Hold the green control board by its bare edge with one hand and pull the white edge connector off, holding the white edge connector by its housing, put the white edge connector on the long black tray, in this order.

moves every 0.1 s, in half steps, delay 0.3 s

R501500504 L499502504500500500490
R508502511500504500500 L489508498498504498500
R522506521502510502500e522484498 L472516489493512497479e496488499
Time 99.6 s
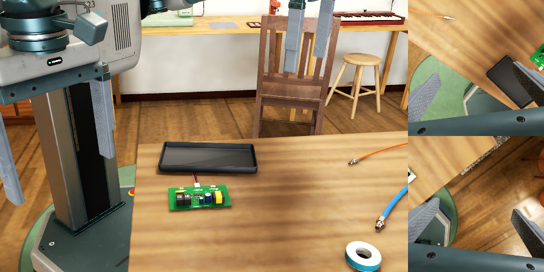C528 R454570354500600500437500422128e377538367 L555554436500600500437500422128e555512518

R541512537505520503500e536474498 L447532477489522494500e498492498
R558516553507530505500e548464498 L425544467484530493480e497500492
R572522564509536505500e561458499 L410554459482536491500e497518484
R579524569509540505500e563452501 L400558453480540491481
R582526573511542504500e574458503 L398560451478542490500
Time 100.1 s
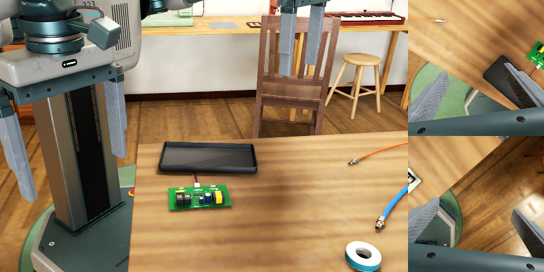C528 R460571359498600503430501429128e382534367 L547559432503600495429499429078e555511518

R582530573511542504500e578476505 L396562451478542490484
R582540575511542504500 L396568453478540490500
R584546574509542505500 L396572453480540491489
R582560573509540505500 L401580455480538491500
R581570569509538505500 L403586456482536491496
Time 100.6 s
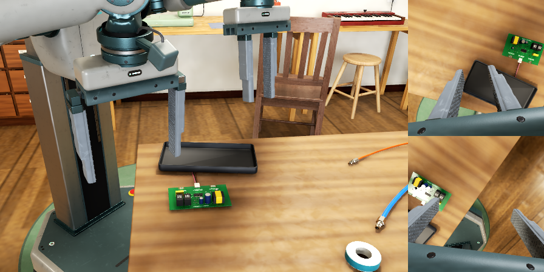C528 R478578374496599511411502454128e397528367 L525572421507597478411496455043e554519513

R574578562509534503500 L410592459483534493500
R565582556507530503500 L416594464484530493500
R550574544506524501500 L434584471487524494500
R536560534504516499500 L450568480489518496500
R520540521502510500500 L472542489
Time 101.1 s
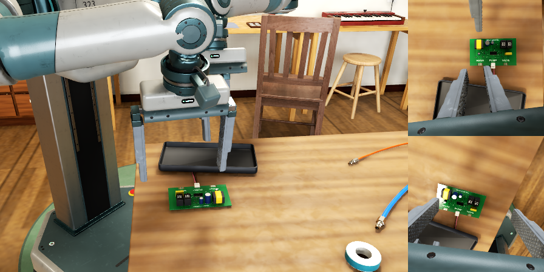C528 R495593389496598519402500481128e413535370 L505591411506593464402499480028e549531504

L485522497
L494508501498502500500
hold
hold
L500500502
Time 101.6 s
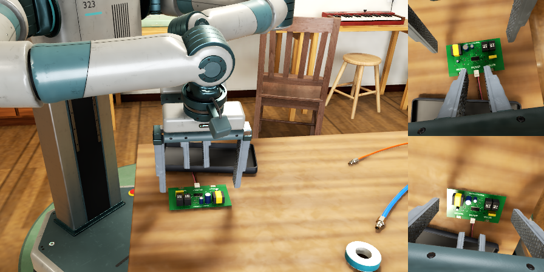C528 R500601393497598521401499489128e417540371 L498600407505591459401500488028e547537501

hold
hold
R499500504
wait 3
R499520508 L502520502
R500536510e504506501 L504536499
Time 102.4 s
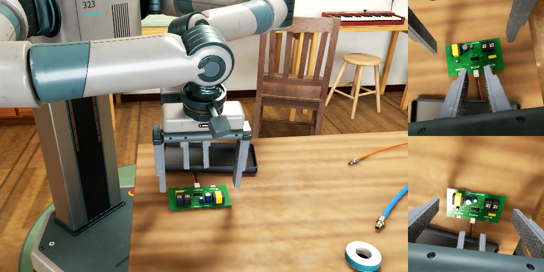C528 R500601393497598521401500489128e417540371 L498600407504591459401500489028e548537501

R500546512e502514502 L504546497
R501540508 L503540495
R499536506 L501534496500500500500
R499532504 L499532496
R498522502 L500522498
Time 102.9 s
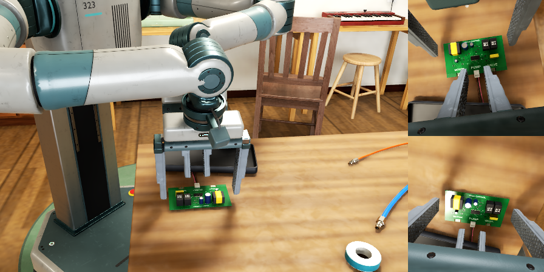C528 R500607394497598521401500489128e417542371 L499607407504591459401500489028e547541501

R500510502500500498500
hold
hold
hold
R498502502500500500467
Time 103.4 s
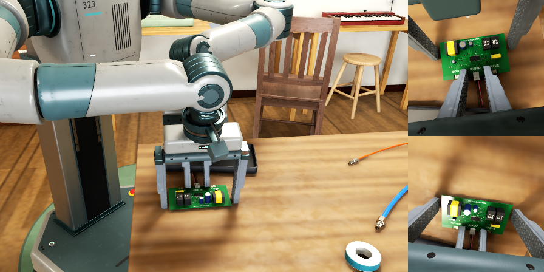C528 R500611394498598521401500489128e416545371 L499611406504591459401500489028e547544501

hold
hold
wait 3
L500502502500500500472
hold
hold
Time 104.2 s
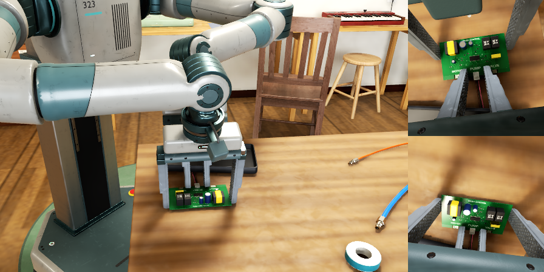C528 R500611394498598521401500489119e416545371 L499611406504591459401500489028e547544501

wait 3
L501502504
hold
L499502508
L500502510
L498502514
L499502516
L499502518
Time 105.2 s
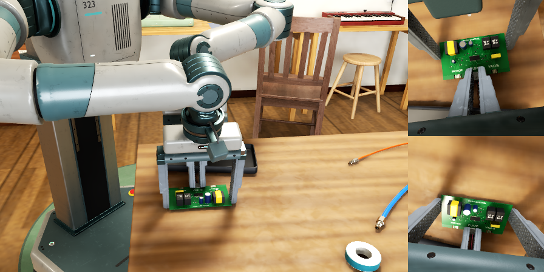C528 R500611395498598521401500489119e417545371 L499611406504591459401500489009e547544501

L499502518
L499502516
L498502511
L497502509
hold
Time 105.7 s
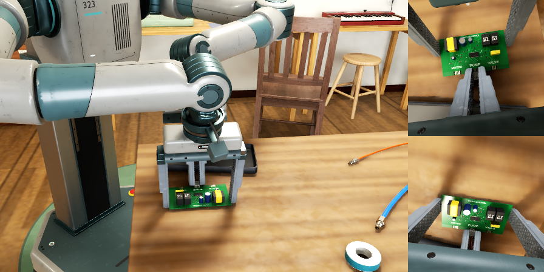C528 R500611395498598521401500489119e416545371 L498611409504591459401500489010e548544502

R500502502
hold
hold
R500502502500500500510
hold
hold
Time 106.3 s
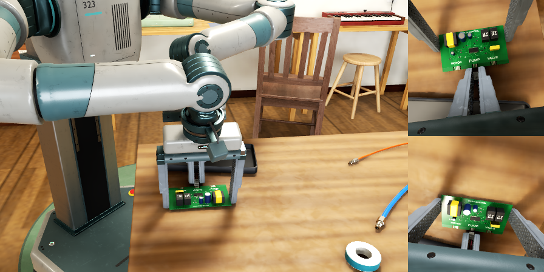C528 R500611394498598521401500489119e416545371 L498611410505591459401500489009e548544503

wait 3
R500490500
R501472494
R502446477 L500496502
R503426457 L500488500
R502420433 L500478498
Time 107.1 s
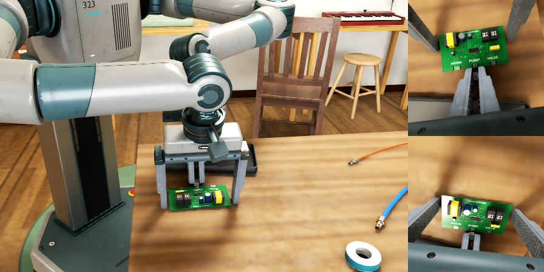C528 R500611394498598521401500489128e416544371 L498611410504591460401500489009e548544503

R502428410 L501474494
R502438396 L500474490
R501446390 L502478486
R501448390 L501478482
R502450394 L501480482
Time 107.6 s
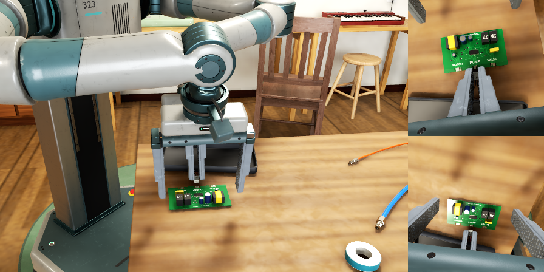C528 R500596381498598521401500489128e417537371 L498607409504591460401500489009e548541502

R500456409 L503480481
R500466431 L503484483
R500478455 L502486487
hold
hold
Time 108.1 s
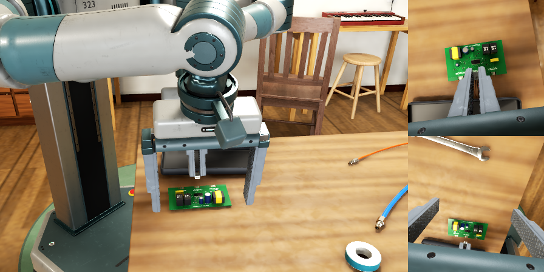C528 R501585358498598522401500489128e423531373 L499603404504591460401500489009e546538500

hold
hold
hold
hold
L501502504
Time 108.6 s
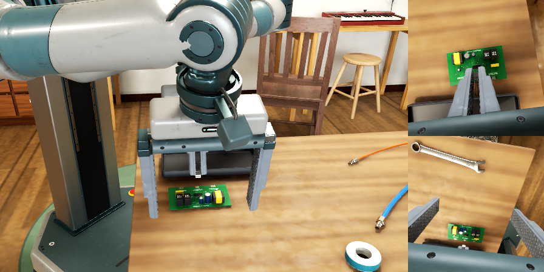C528 R501583353498598521401500489128e425530374 L499601403504591460401500489009e546538499

hold
hold
hold
R489502508497492496500 L498500502500500502500
R476506516495484495500 L498500502499500506500
R459510523490474492500 L499502504499500508500
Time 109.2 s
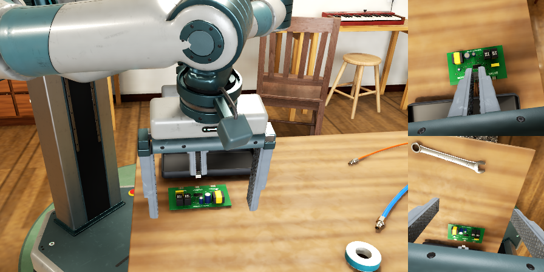C528 R501583353498598521401500489128e425530374 L499601403504591460401500489009e546538499

R451512531490466488500 L501502504498500513500
R443514536489460486500e411504479 L501500504499500516500
R441516537489458486500 L501500504497500519500
R442516539487458486500 L501502504498500521500
R442516539487458486500 L501502504496500523500
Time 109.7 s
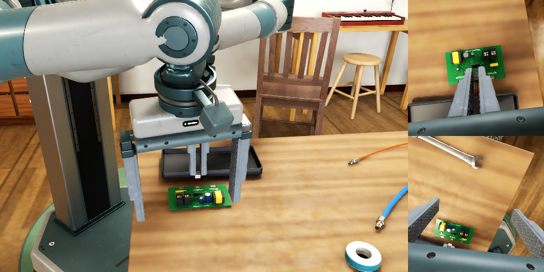C528 R493585358502599514405506470128e410531369 L499601403498591459401493489009e548540501

R444514540489456486500 L501500504496500523500
R447516544489456486500 L499500504496500523500
R451516547489458486500 L499500504498500521500
R454516551489458486500 L501500504497500519500
R459516554489458486500 L501500504497500517500
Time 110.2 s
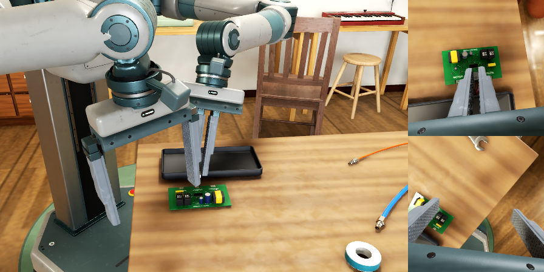C528 R481588366509599506421511440128e390534367 L499601404483589457404476489009e551546507

R464516559489456486500 L501500504498500514500
R471516564487458484500 L501502504500500510500
R476518569487458486500 L498500502499500508500
R483520578489458486500
R493520587489458486500e480502503
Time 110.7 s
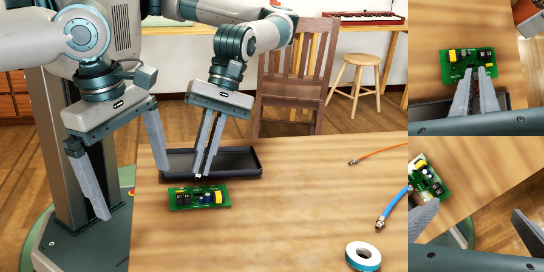C528 R472592377520598501446512417128e375537368 L499602404472586456407464489009e553551511

R505520597489458486500
R516522605487458486500
R531522616489458486500
R544524622489460486500
R550522623492464487500
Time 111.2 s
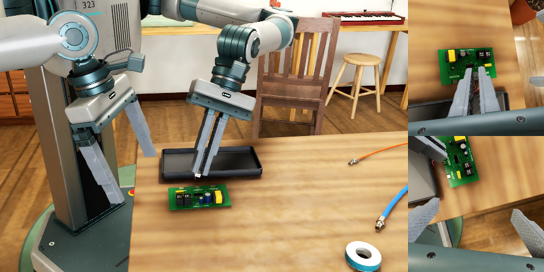C528 R471596396530595500476508403128e371539368 L499601404471585456408463490009e553552511

R551520617492466487500
R541516596492472491500e585512497
R529512572495480493500e565504501
R516508542
hold
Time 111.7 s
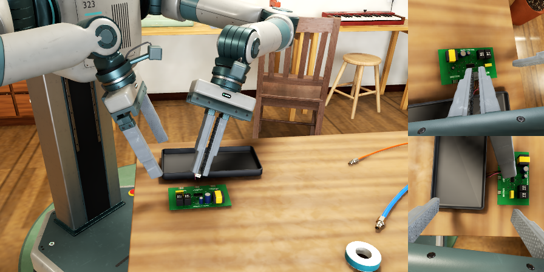C528 R481600421539592502504501400128e389544367 L499601404471585456408463489009e553552511

hold
hold
R500500502
R502502502
R509514503
R513528506
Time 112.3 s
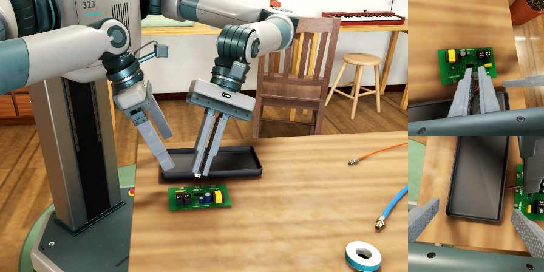C528 R483601426540592503508500400128e393544367 L499601404471585456408463489009e553552511

R515534505
R511534506
R509530503500500498500
R505526503
R502518502
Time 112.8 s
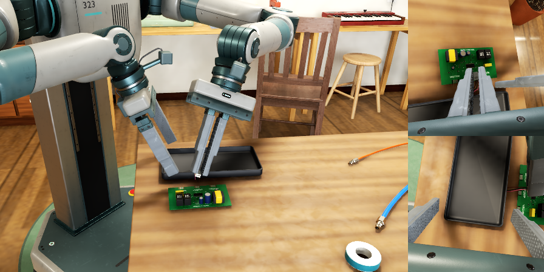C528 R485606426540592503508500400128e396548367 L499601404471585456408463489009e553552511

hold
hold
hold
R499500504500500500460
R499500504500500500460
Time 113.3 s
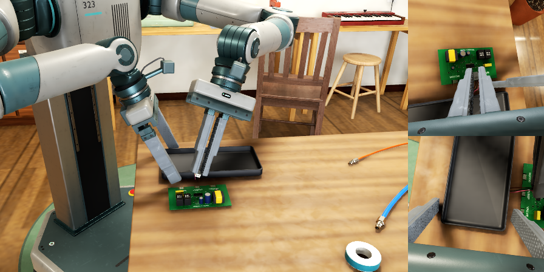C528 R486609426541591503508500400128e396550368 L499601404471585456408463490009e553552511

R498502502500500500460
R500502502500500500490
R500502502500500500490
R500500502500500500490
hold
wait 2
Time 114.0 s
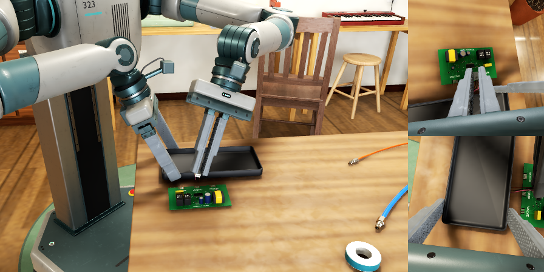C528 R486609426541591504508500400110e395550368 L499601404471585456408463489009e553552511

hold
R499496504
R499490506 L500500500
R498488513500504500500 L500494486499500496500
R499490516500506500500 L500486467501500492500
R498496523498508500500 L500478453502500486500
R496498525498508498500 L500474445501500484500
R495500527500510498500 L498472443501500482500
R495502527500510500500 L500466445501500482500
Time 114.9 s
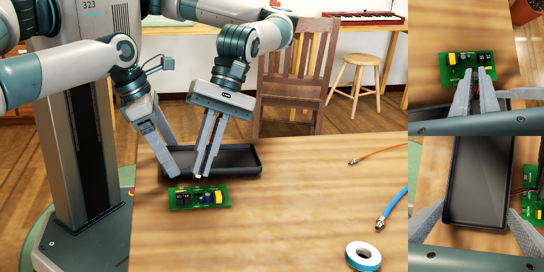C528 R486608428540591503506500400110e398549368 L499600400473586456407465489009e550549506

R497502527500510500500 L502456451500500478500
R496502525500508500500 L503444461502498475500
L504430477501498471500
L505420493503500469500
R499506504 L507426503501500471500
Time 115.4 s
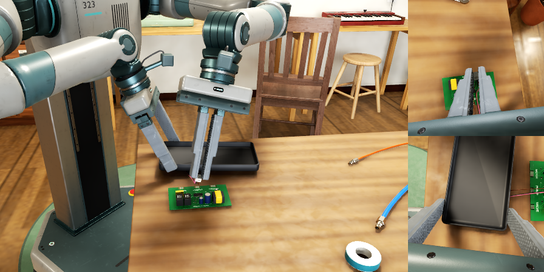C528 R485608433541591499498500400110e405551369 L499592388485589458403479489009e541538494

R501510504 L505442507502500477500
R501512504 L503468506
R500510502 L501486504501500494500
R500508502
hold
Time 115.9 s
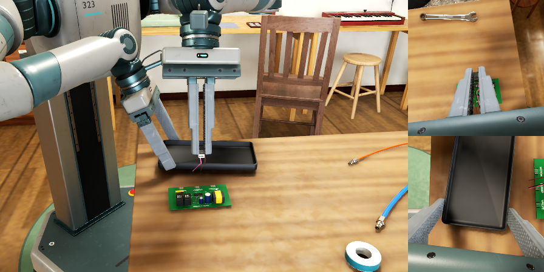C528 R485609435541591499497500400110e406552369 L501578386503591459401499489009e536523490

hold
R498500502498502502500
hold
hold
R500502502
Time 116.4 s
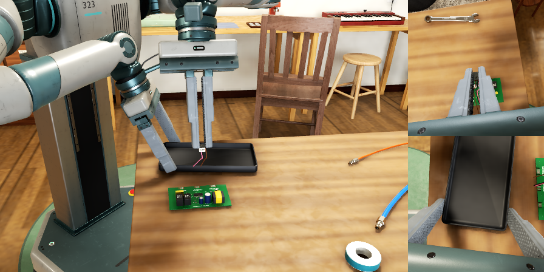C528 R485610435541591499497500400110e405553369 L501576386505591459401500489009e535523489

hold
R500504502500500500518
hold
hold
hold
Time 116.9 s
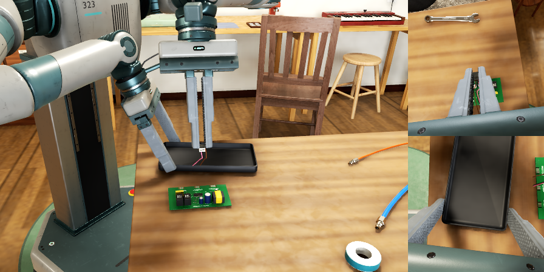C528 R485610435541591499497500400121e405553369 L501577386505591459401500489009e535523489

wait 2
R500496502
R500476502
R497452496 L501502506500498500500
R488430478 L504500513500492500500
R474422454 L508500521500484500500
R457432426e390436487 L512500532500472500500
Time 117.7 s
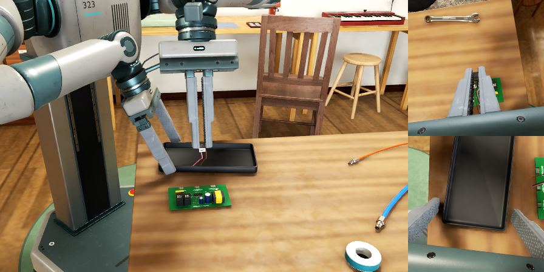C528 R485608435541591499497500400128e406550369 L501577386505591459401500489009e535523490

R443448408 L516500542500464500500
R437460395 L519500549500458500500
R437466393 L522500553500456500500
R437468393 L522502553500456500500
R437466393 L520502553500456502500
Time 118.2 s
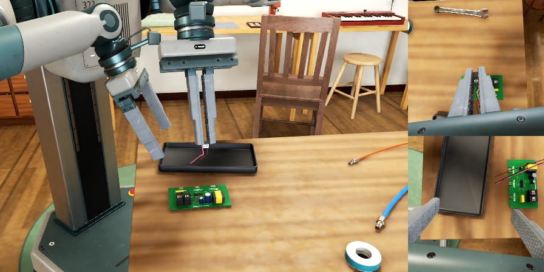C528 R477593421541591499497500400128e382539367 L503577392512591461404500471009e538520492

R434466392 L520502553500456502500
R435466394 L520500553502456500500
R437466397 L520500553502456500500
R443468405 L520500555502454500500
R454476423 L520502555500454500500
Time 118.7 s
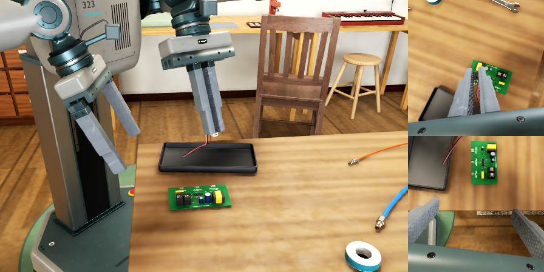C528 R463585397541591499497500400128e353537372 L508577403524591466419499441010e540517496

R466484445 L520502555500454500500
R481492471 L520502555500456500500
R492496489 L520502555502456502500
L518506556502456502500
L518510556502456500500
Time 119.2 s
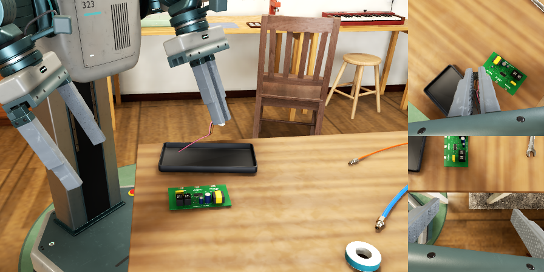C528 R452580379541591499497500400128e341536377 L512577414534591476444499417010e541515498

L518520556500456500500e503490508
L520532555500456500500e504484510
L523556551500458500500e505502505
L522582545500464500500
L522604531500474500500
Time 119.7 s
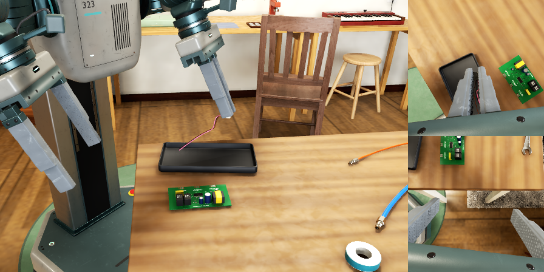C528 R452579378541591499497500400128e341536377 L516579426539591489474500403010e543514500

L518608519500486500500
L512590510
L507566507500498500500
L505536503
L501516504
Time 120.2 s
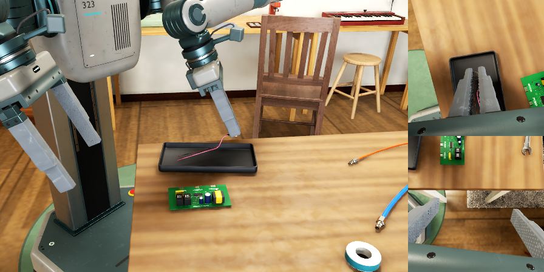C528 R452579378541591499497500400128e341536377 L521598433541591498496500400010e545524500

hold
hold
L500512502
L500524502
L500532502
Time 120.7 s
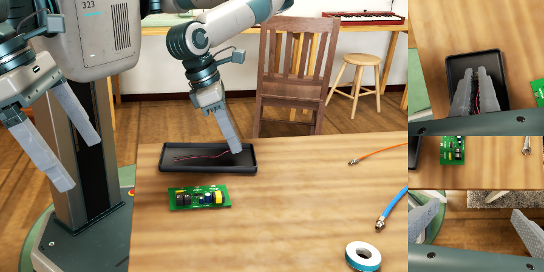C528 R452579378541591499497500400128e341536377 L521604433541591499496500400010e546527500

L498532502
L498522502
hold
hold
hold
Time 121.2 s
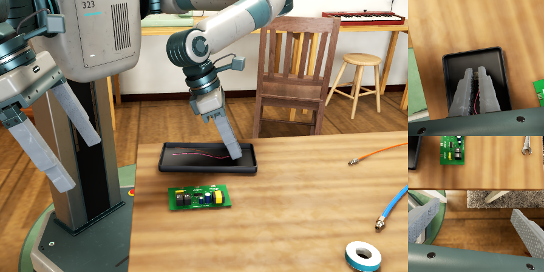C528 R452579378541591499497500400128e341536377 L521609433541591499496500400010e545530499

hold
hold
hold
hold
L501502504500500500515
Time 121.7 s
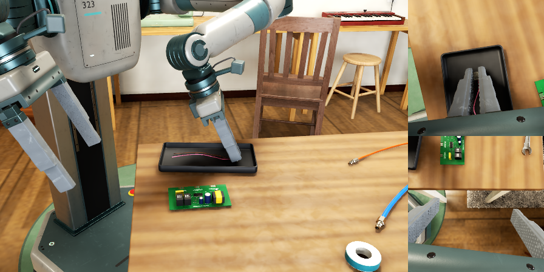C528 R452579378541591499497500400128e341536377 L521610433541591499496500400010e545530499

hold
hold
hold
hold
L496486501
